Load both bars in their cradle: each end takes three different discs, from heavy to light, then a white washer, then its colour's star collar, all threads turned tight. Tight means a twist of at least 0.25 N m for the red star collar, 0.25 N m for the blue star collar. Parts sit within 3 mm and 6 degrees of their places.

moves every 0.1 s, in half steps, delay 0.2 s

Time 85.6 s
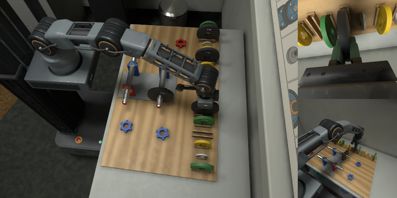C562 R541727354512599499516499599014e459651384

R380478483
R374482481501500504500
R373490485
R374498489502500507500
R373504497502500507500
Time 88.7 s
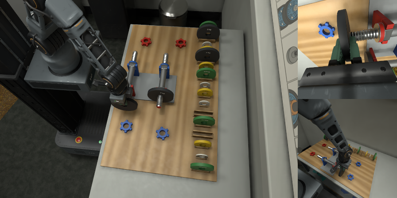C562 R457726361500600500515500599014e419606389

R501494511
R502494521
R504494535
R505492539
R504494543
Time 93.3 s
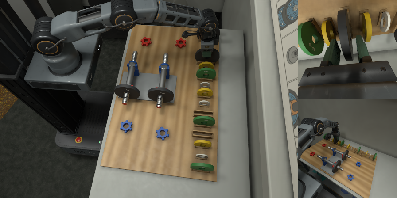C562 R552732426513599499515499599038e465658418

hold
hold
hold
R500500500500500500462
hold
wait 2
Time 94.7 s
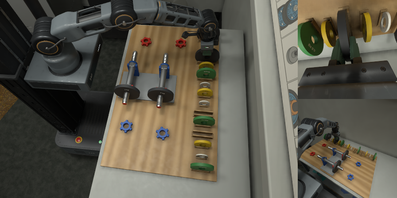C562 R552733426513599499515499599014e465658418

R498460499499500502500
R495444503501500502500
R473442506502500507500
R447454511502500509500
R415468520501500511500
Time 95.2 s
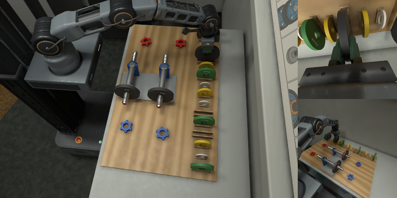C562 R551726426511599499515499599014e464656418

R392480526501500511500
R379486526500500508500
R377490526500500506500
R375494525
R374500523
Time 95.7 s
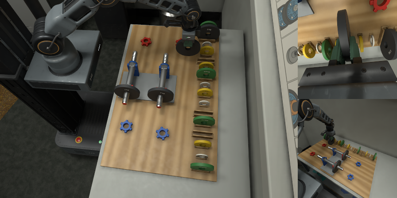C562 R530721431503600500516500599014e454632420

R374502514
R375506506501500504500
R377508500
R380508497
R392506497
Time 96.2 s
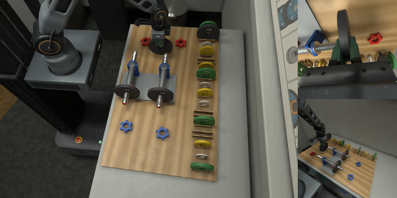C562 R495723436501600500516499599014e437614422

R411502496
R440500497
R459498498
R469498499
R473498498
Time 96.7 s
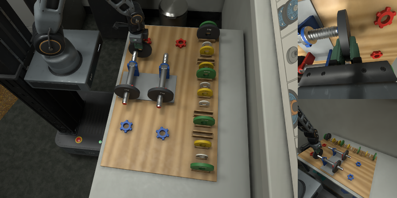C562 R472726436500600500516499599014e426607421

hold
hold
R500494500
hold
hold
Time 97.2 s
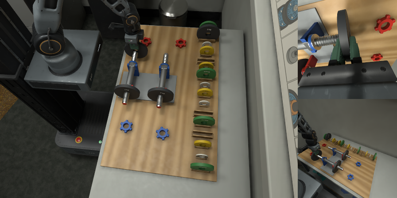C562 R468726435500600500516500599014e423605421

hold
R501494498
R500494494
R498494491
R497494489
R499494489
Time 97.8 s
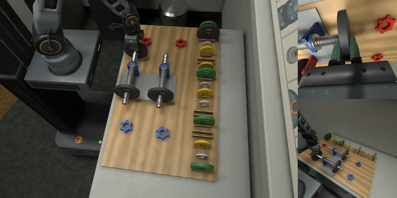C562 R468726435500600500516500599014e423605421

R499494489
R498494491
R497494491
R498494491
hold
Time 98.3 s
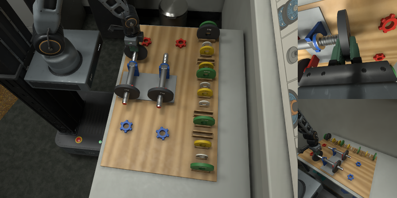C562 R468726432500600500516500599014e423605420

hold
hold
R497494491
R496494480
R495494467
R495494461
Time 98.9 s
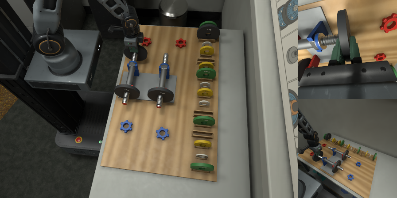C562 R468726431500600500516500599014e423605419

R494494457
R492494458
R494494465
R495494475
R498494485
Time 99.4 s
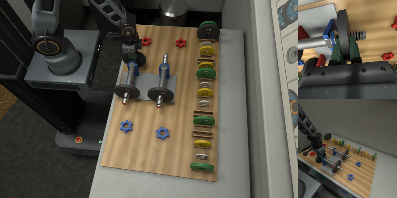C562 R466726422500600500516500599014e422604414

R498500491500498500510
hold
hold
hold
hold
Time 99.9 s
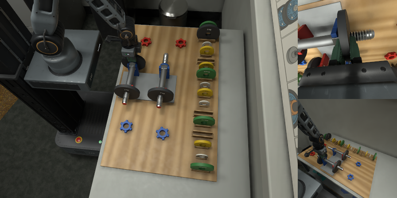C562 R466726417500600501515499599014e422604413

R498500499
hold
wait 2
R500490500
R500478500499500498500
R502460499498502493500
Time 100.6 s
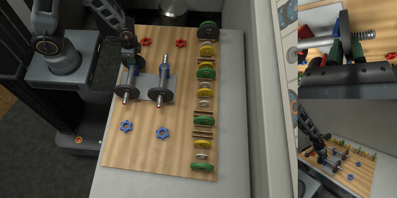C562 R465726417500600500515500599024e422604413

R504450501499502489500
R518452510500500492500
R535464521499498496514
R566478537
R591486551
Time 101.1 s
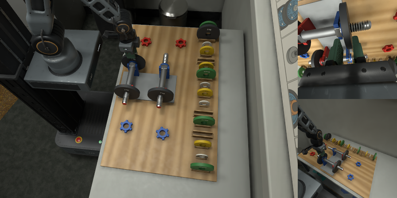C562 R466718417506600500516500599024e412600412

R605494559501500498500
R611498563
R611500563501500496500
R613502561499500496500
R613504561499500496500
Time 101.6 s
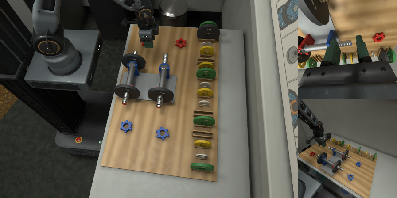C562 R489713430507600499515500599038e425606418

R611508561500500494500
R611512563500500492500
R611516561498500491500
R611518561500500487500
R612522559499500483500
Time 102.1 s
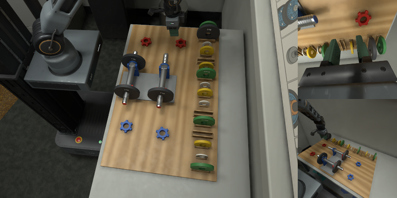C562 R518714446511599499515500599038e443621426

R609528554499500477500
R601536547496500472500
R579544530496500472500
R556550515497500476500
R537548501499500481500
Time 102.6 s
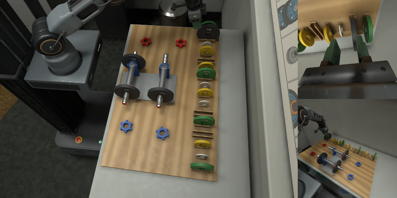C562 R544720459523597497515500599038e457646435

R526542495500500487500
R518530495500500492500
R511522497499500496500
hold
hold
